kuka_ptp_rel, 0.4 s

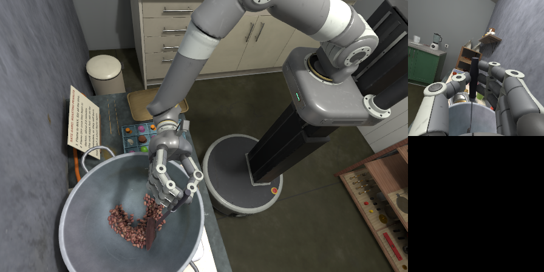R joints -4 62 9 97 -52 -108 127, 568 377 432, -8 99 15, 95 3 31, 9, tips 0 -22 175, 30 12 178, 0 11 178, -30 10 177. Torso joints 955. Base. Camera 615 505 950, -21 -47 -86, -98 11 18

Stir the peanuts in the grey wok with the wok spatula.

PTP_REL {A1 -2.66, A2 -1.90, A3 -4.43, A4 -3.72, A5 -0.69, A6 1.97, A7 -2.38}
GRIP(0.0)
SET_torso({t1 0.9})
